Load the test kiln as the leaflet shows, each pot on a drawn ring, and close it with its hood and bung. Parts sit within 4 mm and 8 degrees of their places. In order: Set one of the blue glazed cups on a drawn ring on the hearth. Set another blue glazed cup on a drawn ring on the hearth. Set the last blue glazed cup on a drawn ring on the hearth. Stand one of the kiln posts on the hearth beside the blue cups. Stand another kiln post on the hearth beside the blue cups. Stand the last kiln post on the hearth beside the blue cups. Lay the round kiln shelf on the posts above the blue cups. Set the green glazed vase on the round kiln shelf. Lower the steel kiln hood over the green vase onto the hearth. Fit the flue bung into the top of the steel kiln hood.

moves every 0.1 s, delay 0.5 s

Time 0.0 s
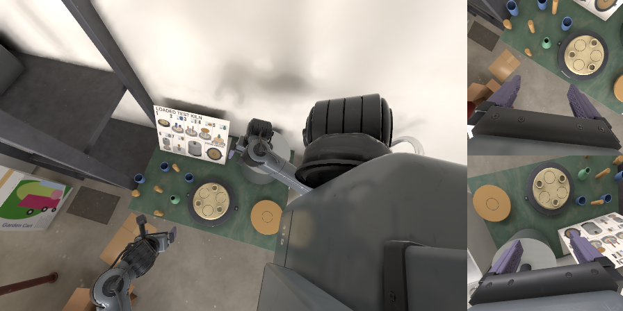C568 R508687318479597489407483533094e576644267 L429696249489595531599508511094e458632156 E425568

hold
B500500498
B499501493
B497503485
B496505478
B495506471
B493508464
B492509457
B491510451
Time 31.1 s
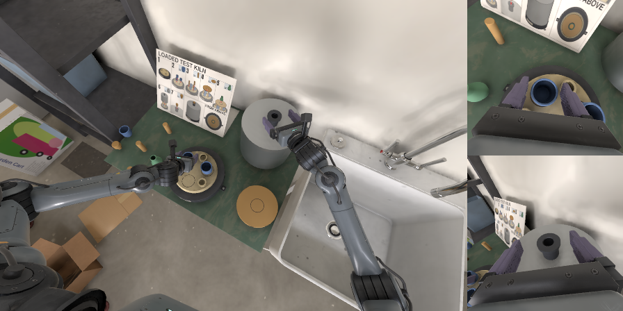C566 R539646354469532589595500532094e583636220 L448692335511575565599500484064e368611266 E520566

L452502524498481500500
L452504523498479500500
L452505523498478500500
L453505524498477500500
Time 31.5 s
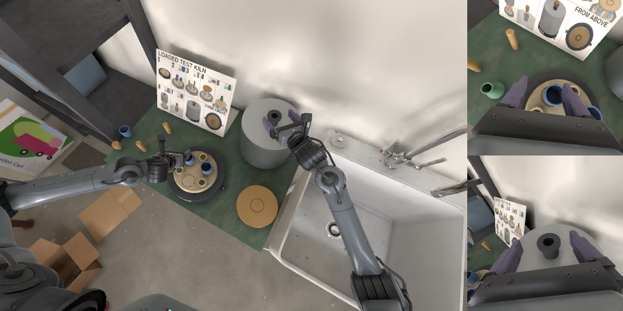C566 R539646355469532589595500532094e583636220 L436683338503576565600500495068e362600266 E520566

L454506523498476499500
L454507522498477499500
L454509522498478499500
L455509523498478499500
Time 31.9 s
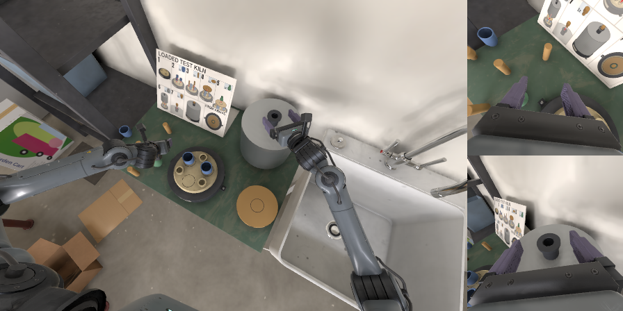C566 R539646354469532589595500532094e583636220 L417683347487577562598500521068e361599266 E520566

L455510522499479499500
L456511522499481500500
L457513522499483500500
L461515521500486499500
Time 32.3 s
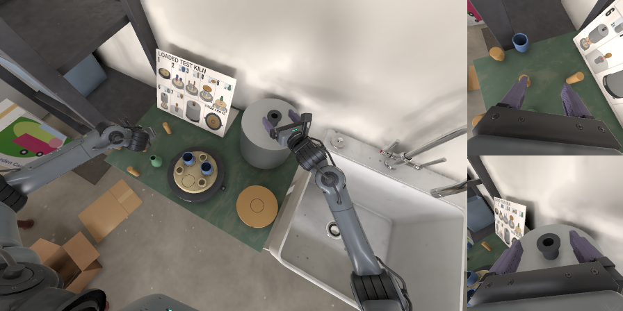C566 R539646354469532589595500532094e583636220 L396686358467579551584500554068e366605268 E520566

L469516517500491499500
L477515513500495500500
L488509507500498501500
L497502503
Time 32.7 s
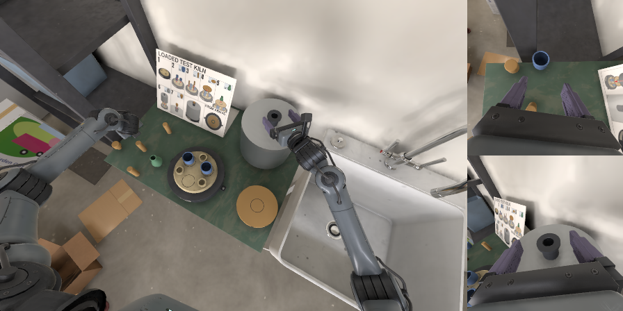C566 R539646354469533589595500532094e583636220 L373692369453581535560500580068e376611277 E520566

L500500501501500501500
hold
hold
L496510503
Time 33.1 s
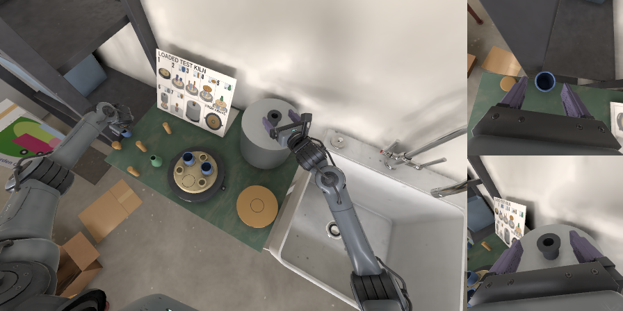C566 R539646354469532589595500532094e583636220 L361698375451583528549500587068e383612282 E520566

L493520506
L494519506
L496514504
L497508502
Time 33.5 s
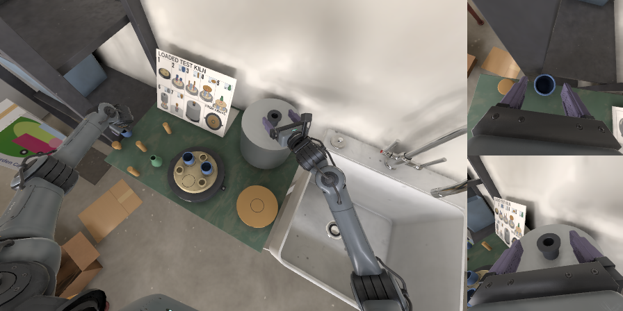C566 R539646354469532589595500532094e583636220 L360699375450582528549500587068e384612283 E520566

hold
hold
L500500500500500500474
hold
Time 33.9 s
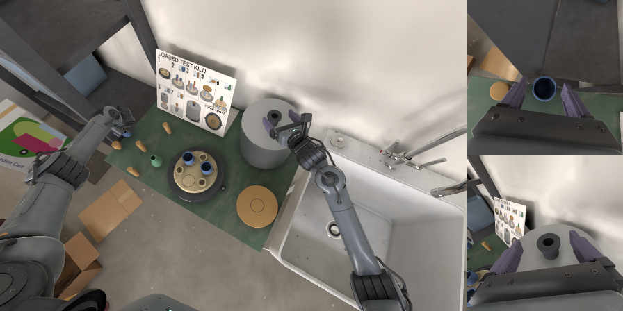C566 R539646354469533589595500532094e583636220 L358705377450582528549500587068e390614286 E520566

L500500500
hold
hold
hold
hold
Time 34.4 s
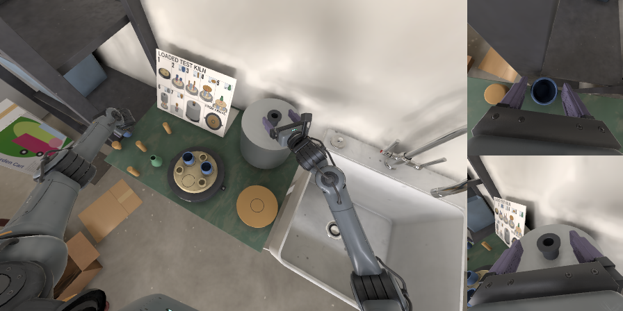C566 R539646354469532589595500532094e583636220 L357707378450582528549500587068e393614288 E520566

L500500500500500500493
L500500500500500500504
hold
hold
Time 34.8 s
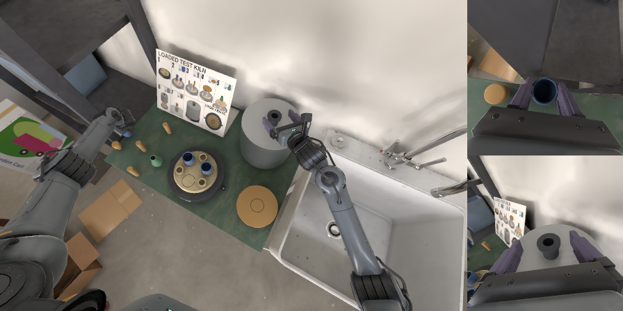C566 R539646354469532589595500532094e583636220 L357707378450582528549500587048e393614288 E520566

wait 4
L500487499
L503473498500502500500
L510466493500505500500
L520465485500508500500
L529468478499511500500
L535473474499513500500
L538479473500514499500
L539483472500516499500
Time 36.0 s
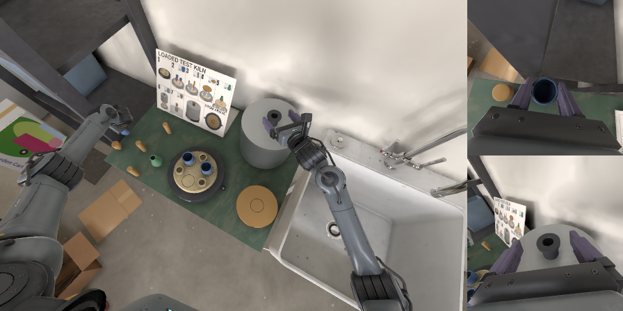C566 R539646354469532589595500532094e583636220 L359699377450582529551500586048e387613285 E520566

L541486471499517500500
L542488470499518500500
L541491471500518500500
L540493471500518500500
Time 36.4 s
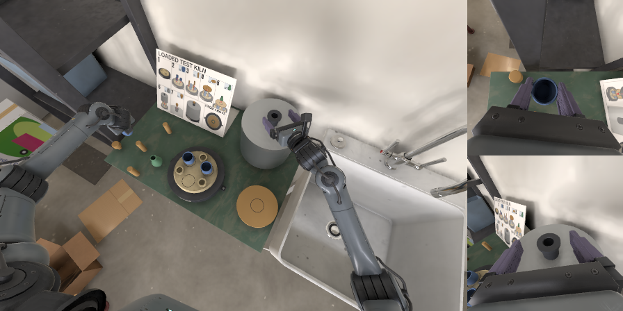C566 R539646354469532589595500532094e583636220 L374685365457582539567500574048e369606272 E520566

L541495471499518499500
L541496471499518499500
L541498470500518500500
L542500469500518500500
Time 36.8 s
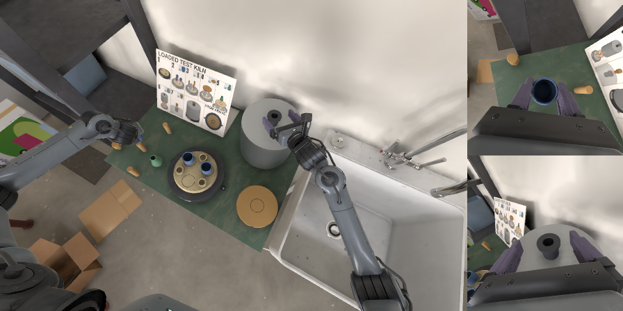C566 R539646354469532589595500532094e583636220 L392680353469582549584500554048e361598267 E520566

L543502469500517500500
L542503469500516500500
L542506468500516499500
L542508469500515499500
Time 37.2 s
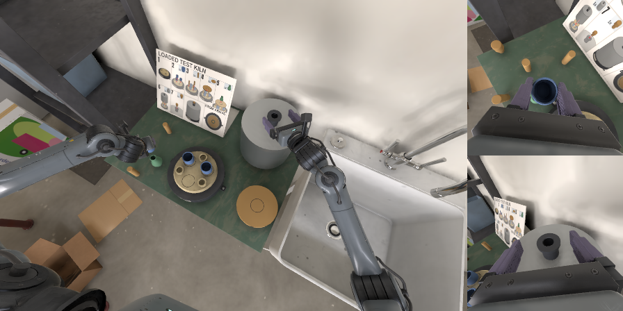C566 R539646354469532589595500532094e583636220 L410678340483582555596500529048e358593264 E520566

L540510470500513500500
L538512472500510500500
L531512477500507500500
L522511483500505500500
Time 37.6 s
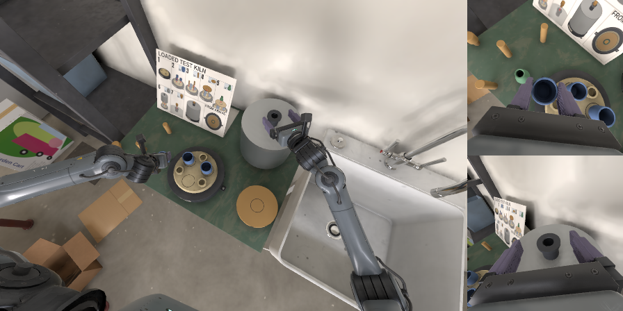C566 R539646354469533589595500532094e583636220 L429680325498582557600500503048e358595262 E520566

L512507491
hold
L500500500
hold
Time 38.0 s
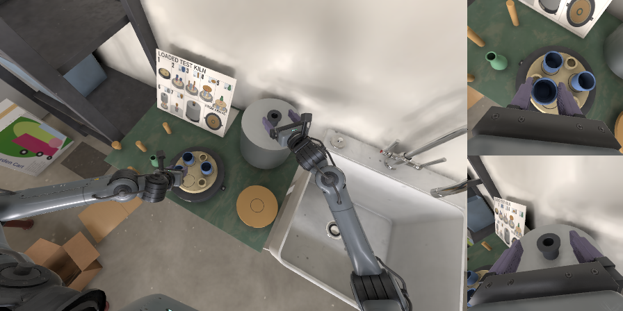C566 R539646354469533589595500532094e583636220 L444684314506582557599500489048e360602261 E520566

hold
L500504500
L499508500
L499510500
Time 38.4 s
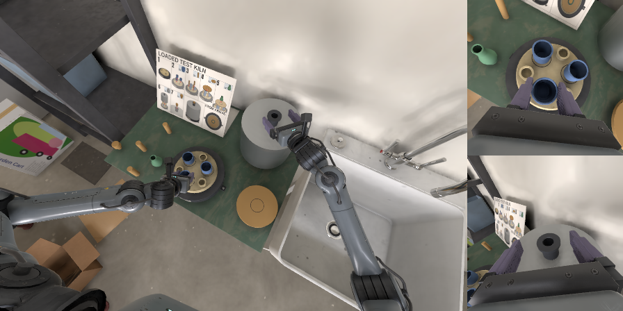C566 R539646354469532589595500532094e583636220 L449686311508582557599500486048e363607261 E520566

L500510500
L500509500
L500507500500500500516
L500504500
hold
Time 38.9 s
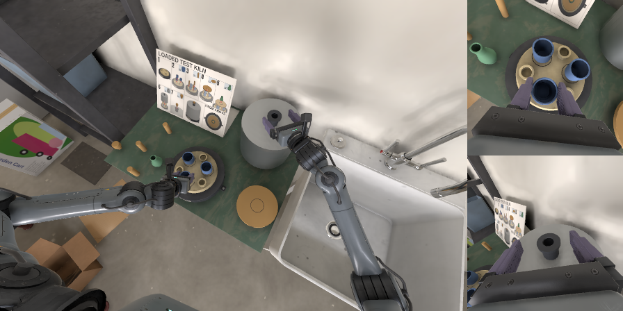C566 R539646354469532589595500532094e583636220 L449688311508582557599500486048e363608261 E520566

hold
hold
hold
L498485498500500500481
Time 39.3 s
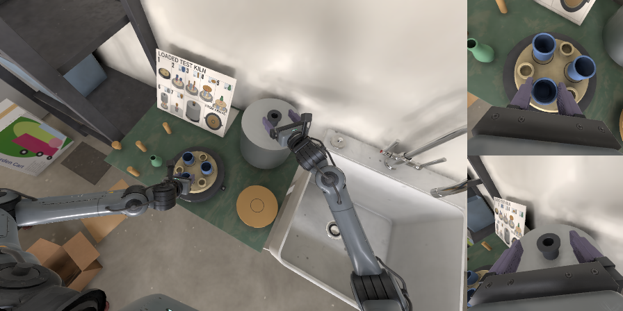C566 R539646354469533589595500532094e583636220 L449692311508582557599500486048e364609261 E520566

L495472499
L487475517501499499500
L479484536502498499500
L476492545502498500500
L475497548502498500500
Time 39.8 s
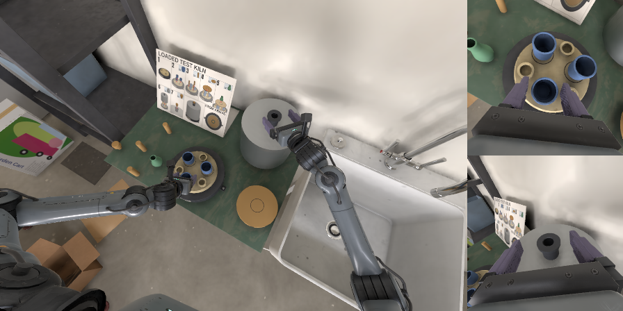C566 R539646354469533589595500532094e583636220 L448692311508582557599500486064e363608261 E520566

L476499548502498500500
L476501547502497500500
L476502547502497500500
L477504547503497500500
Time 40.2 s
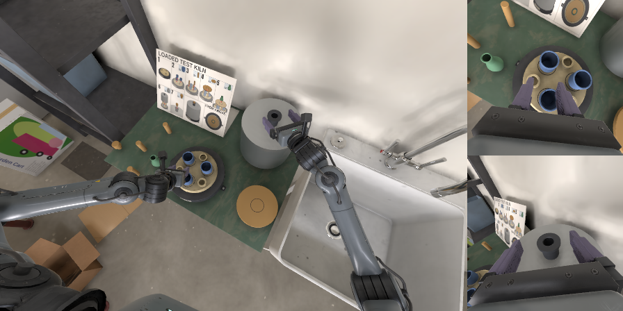C566 R539646355469532589595500532094e583636220 L442682321508581559599500487045e360600262 E520566

L477505548503497500500
L477507547503498500500
L477509545502498500500
L478512542502498500500
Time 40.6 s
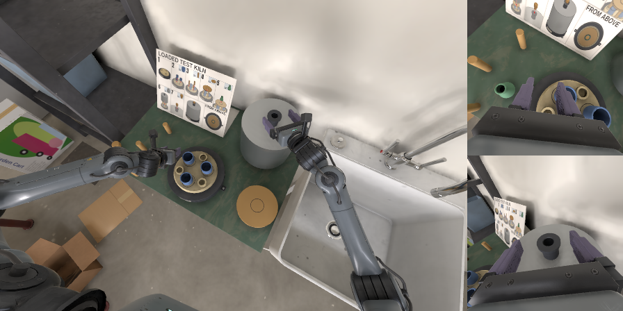C566 R539646354469532589595500532094e583636220 L432682339506579561600500491045e360599264 E520566

L483515534
L489516523501499500500
L495510512
hold
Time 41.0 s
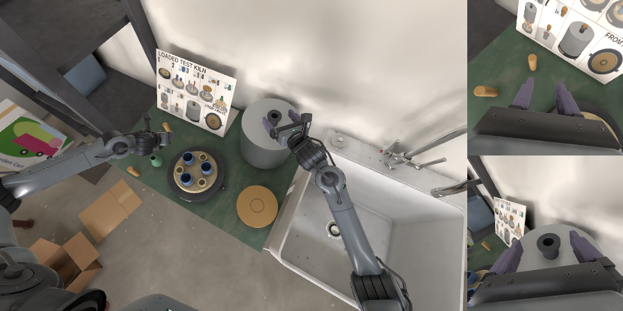C566 R539646354469532589595500532094e583636220 L422685361503577564600500495045e364603268 E520566

L499500500
hold
hold
hold
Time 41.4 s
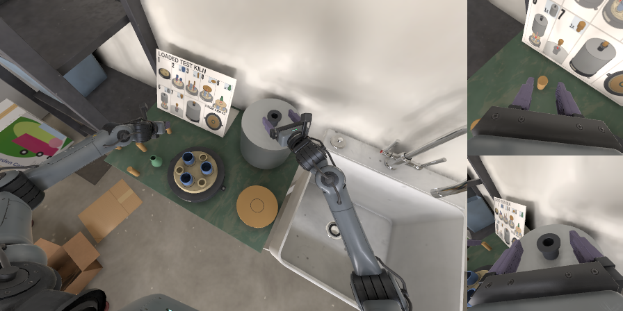C566 R539646354469532589595500532094e583636220 L414691376502576565600500497045e371609272 E520566

L500513506
L500525512
L503526513
L502519510
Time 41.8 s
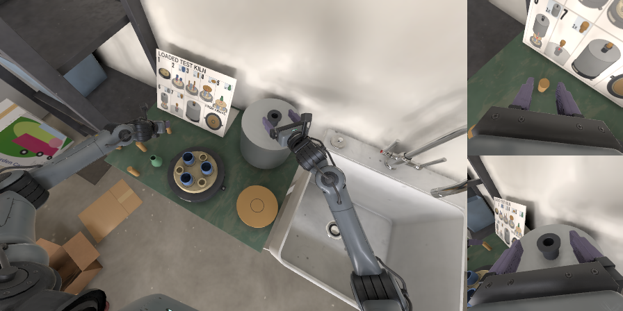C566 R539646354469532589595500532094e583636220 L413692377502575566600500497045e371609272 E520566

L499510505
L499503501
hold
L500500500500500500469
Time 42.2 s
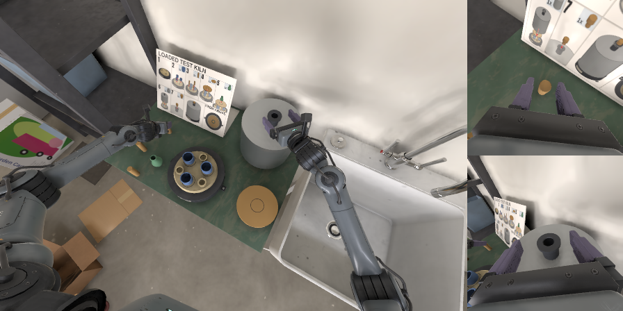C566 R539646354469533589595500532094e583636220 L414699380502575566600500497045e375613274 E520566

L500500500
hold
hold
hold
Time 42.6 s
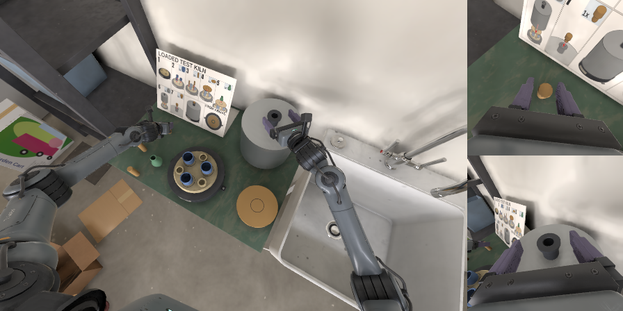C566 R539646354469532589595500532094e583636220 L414702382502575566600500497045e380616276 E520566

hold
hold
hold
L501488499
L504476497
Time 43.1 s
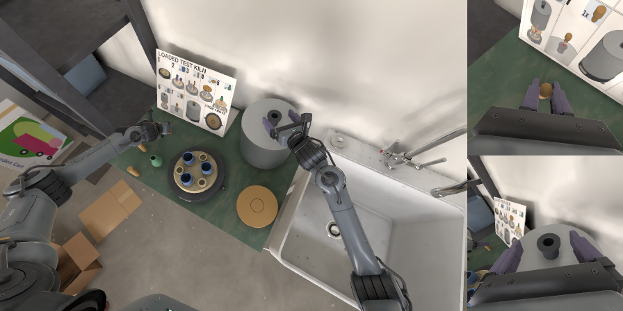C566 R539646354469532589595500532094e583636220 L414702382502575566600500497024e380616276 E520566

L512470490500502500500
L521469482500503500500
L528471476500504500500
L530473473500505500500
L532474473500505500500
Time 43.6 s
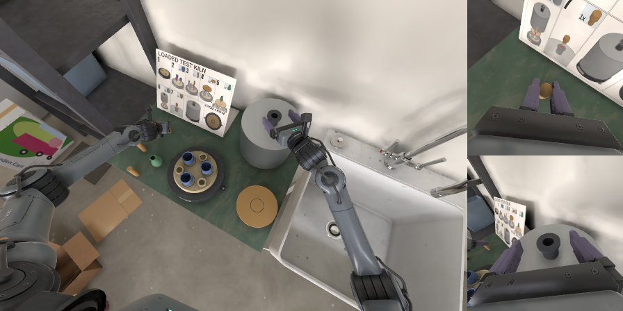C566 R539646354469533589595500532094e583636220 L414699382502575566600500497024e378615275 E520566

L532477473500505500500
L533479472500506500500
L534481470499506500500
L535484470499506499500
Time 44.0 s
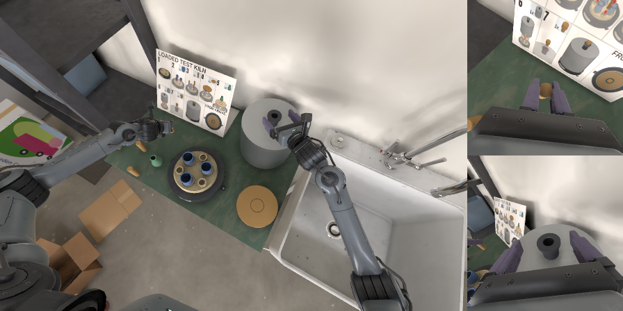C566 R539646354469533589595500532094e583636220 L426684372506575566600500491024e370608272 E520566

L536486470500506499500
L536492469500505500500
L536499469500505500500
L532510472500504500500
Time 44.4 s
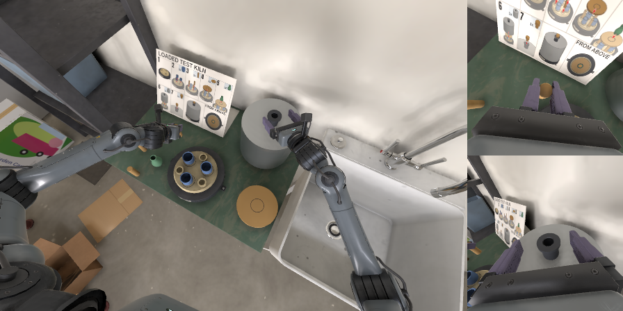C566 R539646354469532589595500532094e583636220 L438675360510575565599501484024e368605271 E520566

L525520478500503500500
L515524487500502500500
L506523494500501500500
L502514498500501500500
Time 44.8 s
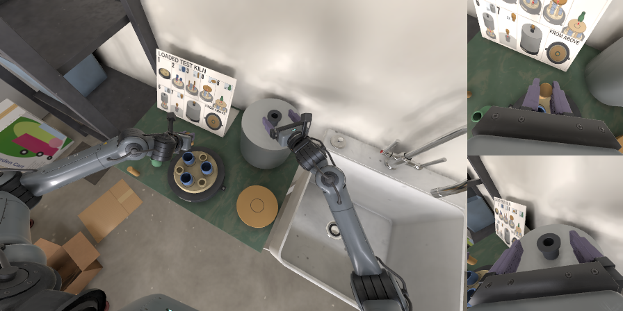C566 R539646354469532589595500532094e584636220 L454671347516575564597500476024e369607272 E520566

hold
hold
hold
hold
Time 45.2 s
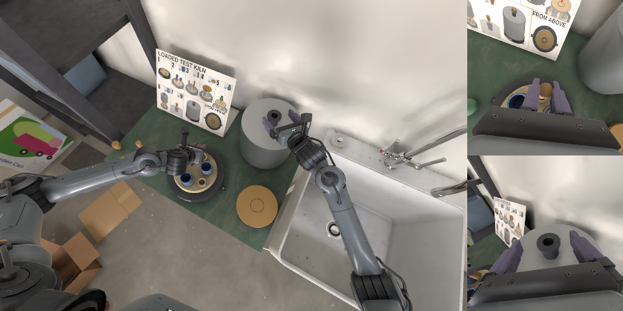C566 R539646354469533589595500532094e583636220 L464680338518575563596500472024e374614271 E520566

L500505500
L500510500
L500511499
L499511499
L499509500
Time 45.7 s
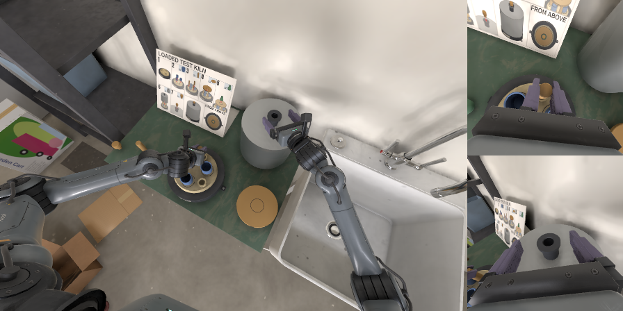C566 R539646354469532589595500532094e583636220 L464682338519575563596500471024e374614271 E520566

L500507500
L500504500
hold
hold
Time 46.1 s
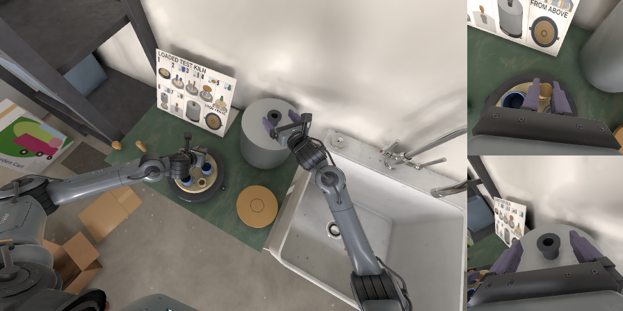C566 R539646354469533589595500532094e583636220 L464686338519575563596500471024e375616270 E520566

L500501500500500500514
hold
hold
hold
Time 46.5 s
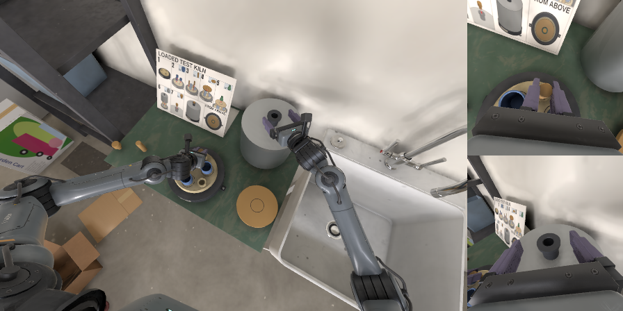C566 R539646354469532589595500532094e583636220 L464688338519575563596500471024e375616270 E520566

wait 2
L500492497
L498479491
L487474488500500500507
L472479489500499500500
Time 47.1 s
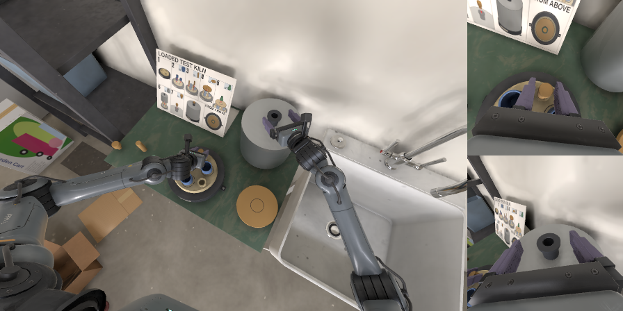C566 R539646354469533589595500532094e583636220 L464688338519575563596500471038e375616270 E520566

L460488494499498500500
L454496502499497500500
L451501508499496500500
L451503510499496501500
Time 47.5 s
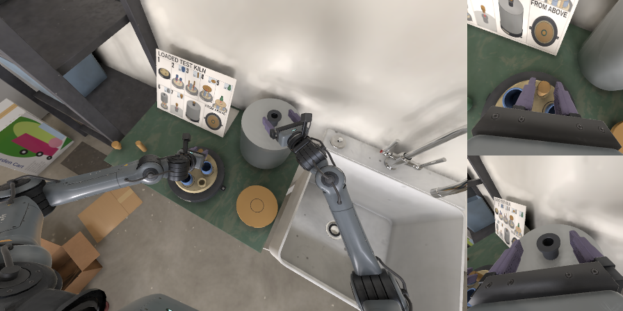C566 R539646354469532589595500532094e583636220 L463682336519575563596500471038e373614270 E520566

L451504512499495501500
L451506513499495500500
L451506513498495500500
L452507513498495500500
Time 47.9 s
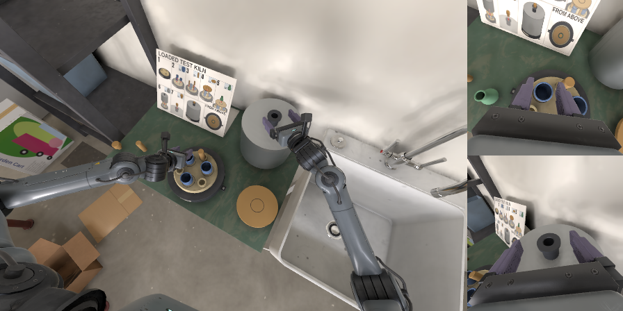C566 R539646354469532589595500532094e584636220 L445678334517576563597500475045e362601266 E520566

L452508514499495500500
L453510513499496501500
L453511513499496501500
L455513514499496500500
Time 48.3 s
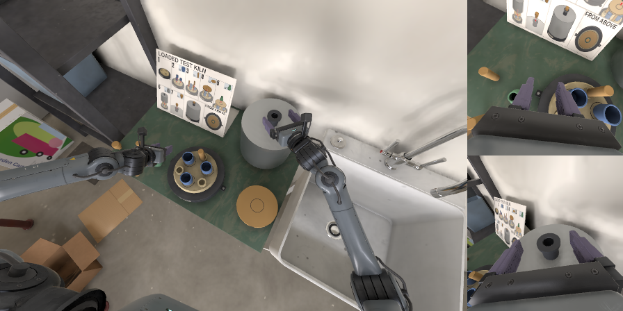C566 R539646354469532589595500532094e583636220 L423680339512577563598500482045e356587263 E520566

L462515512
L472516509500499500500
L483513505500499500500
L493507501
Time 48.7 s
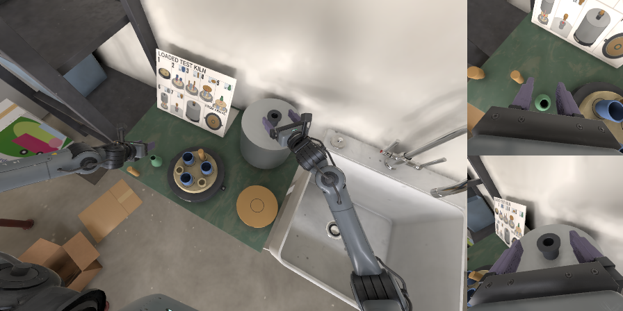C566 R539646354469532589595500532094e583636220 L399685346506579561599500489045e353579262 E520566

hold
hold
hold
L501512507
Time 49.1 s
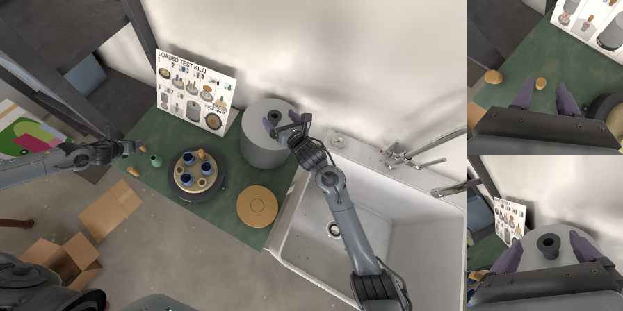C566 R539646354469532589595500532094e584636220 L386691350505579561600500492045e354581262 E520566

L501525513
L503526512
L501520509
L500510505
L500503501
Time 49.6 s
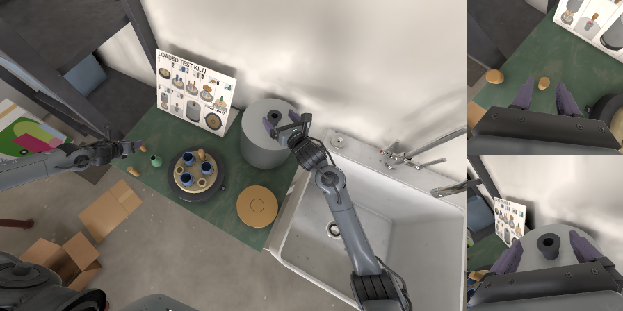C566 R539646354469532589595500532094e583636220 L385692350505579561600500492045e354582262 E520566

hold
L500500500500500500469
L500500500
hold
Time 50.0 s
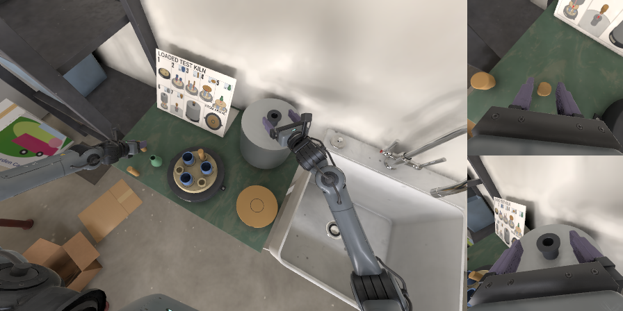C566 R539646354469533589595500532094e583636220 L386702356505579561600500492045e358594263 E520566

hold
hold
hold
hold
hold
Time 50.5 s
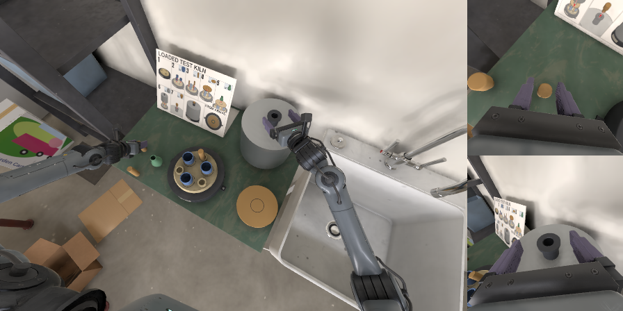C566 R539646354469532589595500532094e583636220 L386702356505579561600500492039e358595263 E520566

L500487500
L502473499500501500500
L509463495500504500500
L519459489500507500500
L528461484500509500500
L534467481500511500500
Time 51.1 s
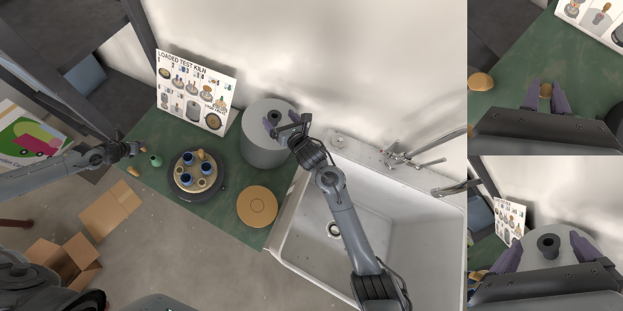C566 R539646354469532589595500532094e583636220 L386702356505579561600500492024e358595263 E520566

L539472478500513500500
L541476476500514500500
L542480476500514500500
L543482475500514499500
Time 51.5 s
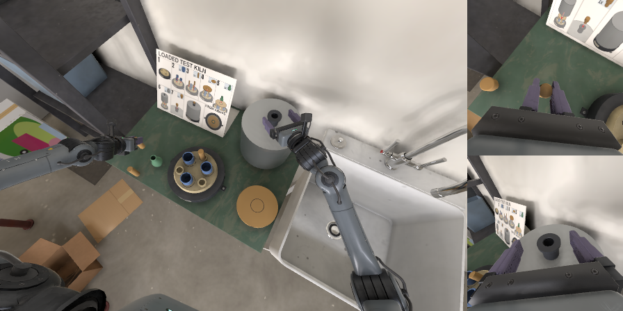C566 R539646354469532589595500532094e583636220 L390687353508579561599500486024e354582262 E520566

L544485474499515499500
L545488474499515500500
L546491473500515500500
L546494472500515500500
